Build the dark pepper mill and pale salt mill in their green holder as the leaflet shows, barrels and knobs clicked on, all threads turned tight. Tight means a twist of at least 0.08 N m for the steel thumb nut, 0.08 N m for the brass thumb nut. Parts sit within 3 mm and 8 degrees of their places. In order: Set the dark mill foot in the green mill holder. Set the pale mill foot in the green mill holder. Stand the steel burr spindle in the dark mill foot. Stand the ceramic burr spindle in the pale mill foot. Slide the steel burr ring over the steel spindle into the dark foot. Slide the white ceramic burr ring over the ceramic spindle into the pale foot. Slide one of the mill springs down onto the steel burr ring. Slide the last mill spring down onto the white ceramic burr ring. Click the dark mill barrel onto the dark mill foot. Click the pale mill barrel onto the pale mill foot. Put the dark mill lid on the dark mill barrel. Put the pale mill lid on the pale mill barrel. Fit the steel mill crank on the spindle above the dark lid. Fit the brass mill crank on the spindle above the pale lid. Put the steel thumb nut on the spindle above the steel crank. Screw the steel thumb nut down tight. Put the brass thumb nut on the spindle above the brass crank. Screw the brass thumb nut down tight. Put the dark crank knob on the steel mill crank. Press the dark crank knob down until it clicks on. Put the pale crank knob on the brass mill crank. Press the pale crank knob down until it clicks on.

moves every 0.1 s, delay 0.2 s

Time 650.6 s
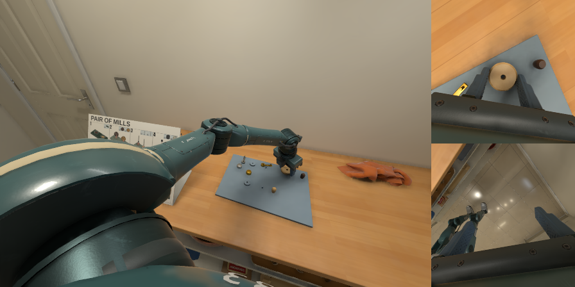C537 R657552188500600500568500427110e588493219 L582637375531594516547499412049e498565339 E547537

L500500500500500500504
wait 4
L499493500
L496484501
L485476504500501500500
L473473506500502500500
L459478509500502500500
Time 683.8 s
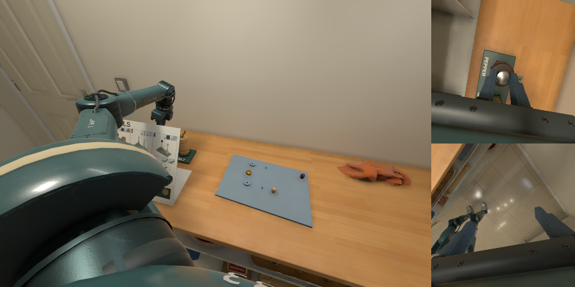C537 R657552188500600500568500427110e588493219 L429608417468594509528500596024e425549341 E547537

L500502500500500500500
L500500500500500500511
hold
hold
hold
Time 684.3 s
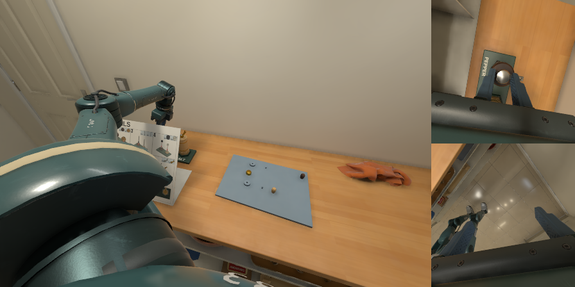C537 R657552188500600500568500427110e588492219 L430608417468594509528500596032e425549340 E547537

hold
L500500500499500497500
L500501500498500494500
L500501500497500490500
L501501500496500486500
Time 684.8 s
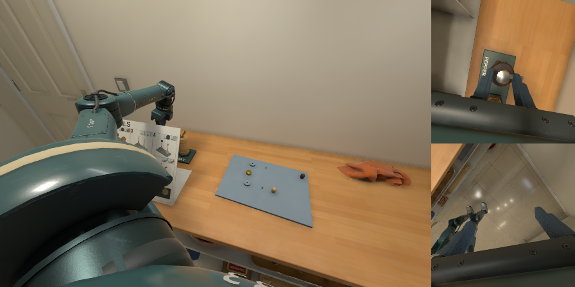C537 R657552188500600500568500427110e588492219 L430608417470595509528500596035e425549340 E547537

L501500500496500484500
L501500499496500484500
L501500499496500488500
L501500500497500492500
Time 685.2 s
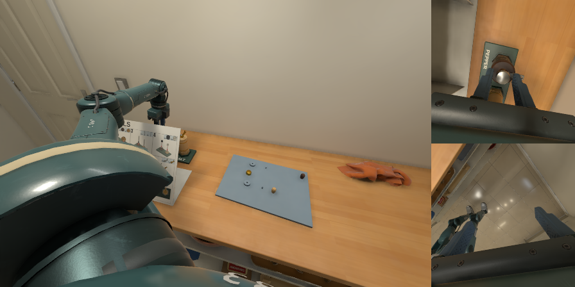C537 R657552188500600500568500427110e588492219 L430608417488599504528500596035e426549341 E547537

L501500500499500496500
hold
hold
hold
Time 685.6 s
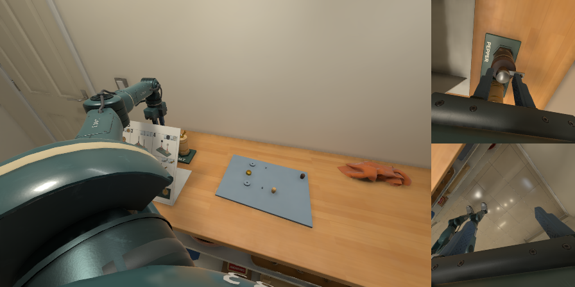C537 R657552188500600500568500427110e588492219 L430608417501600500529500596035e428549342 E547537

L500500500500500500482
hold
hold
hold
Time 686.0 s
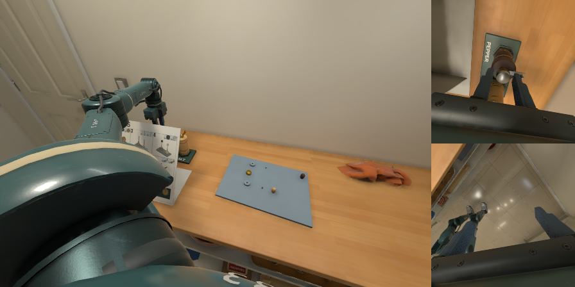C537 R657552188500600500568500427110e588492219 L430608417501600500529500596031e428549342 E547537

hold
L500500500500500500492
hold
L500501500
L500502500
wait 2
L500502500499522500500
L500503500499544500500
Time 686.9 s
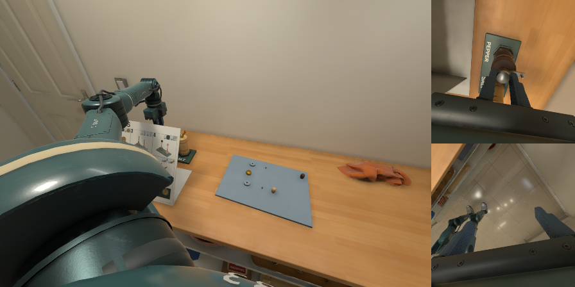C537 R657552188500600500568500427110e588492219 L430608417502600500529499596024e428549342 E547537

L500503500500554500500
L500503500500554500500
L499503501500555500500
L500503501500555500500
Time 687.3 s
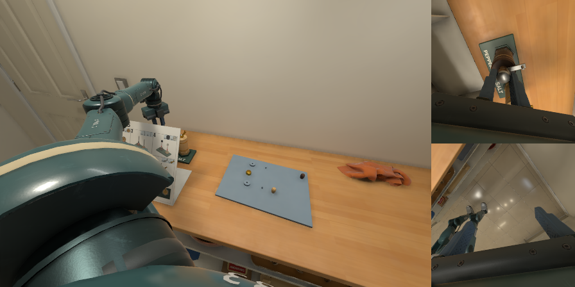C537 R657552188500600500568500427110e588493220 L430608417501600500583499555024e428550342 E547537

L500503501500555500500
L500503501500555500500
L500503500500555500500
L500503500500555500500
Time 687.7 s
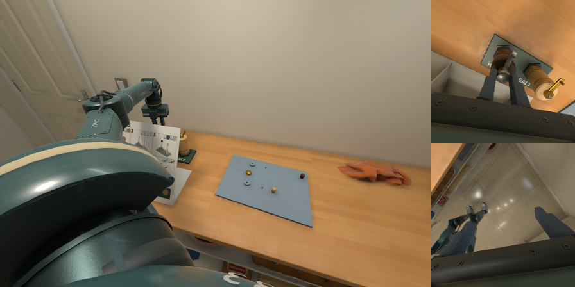C537 R657552188500600500568500427110e588493220 L430608417501600500598499480024e428550342 E547537

L500503501499555499500
L500503501499555500500e503497502
L501503500500555500500
L500503500500555499500
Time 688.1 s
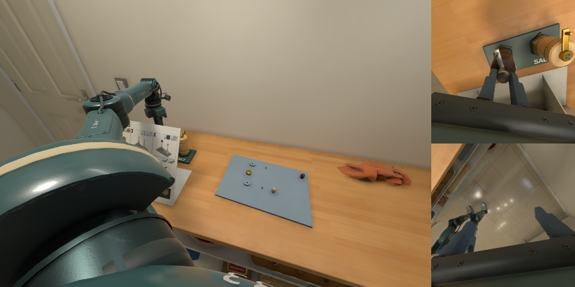C537 R657552188500600500568500427110e588493220 L430608417501600500562499422024e428550342 E547537

L500503500500555499500
L501503500499555500500
L501503500500556500500
L500503500500555500500
